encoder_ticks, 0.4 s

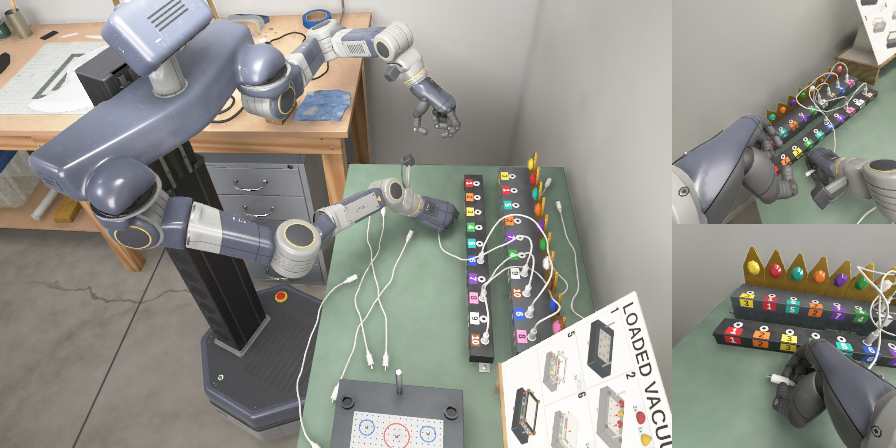R joints -32 68 -90 41 37 -38 97, 474 342 8, -9 48 -87, 98 18 0, 1, tips 18 34 106, 19 55 107, 6 44 71, -10 40 63, -21 40 57. L joints 91 87 -69 111 87 -72 34, 441 350 259, 5 -25 -97, -99 -17 0, 16, tips 17 -25 106, 17 -69 108, 6 -43 74, -10 -41 66, -21 -39 59. Torso joints 554. Base. Camera 792 -530 1032, -41 53 -74, 85 51 -11
1681,2821,1028,2511,2474,1613,3154,1,18,34,106,19,55,107,6,44,71,-10,40,63,-21,40,57,3081,3036,1267,3305,3040,1230,2440,16,17,-25,106,17,-69,108,6,-43,74,-10,-41,66,-21,-39,59,554,0,0,2048

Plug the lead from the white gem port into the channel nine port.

1707,2862,1028,2571,2504,1564,3144,0,18,39,104,20,51,106,6,44,66,-10,40,59,-21,40,53,3083,3033,1265,3307,3038,1231,2439,17,17,-24,106,17,-70,107,6,-43,75,-10,-41,66,-21,-39,59,555,0,0,2048
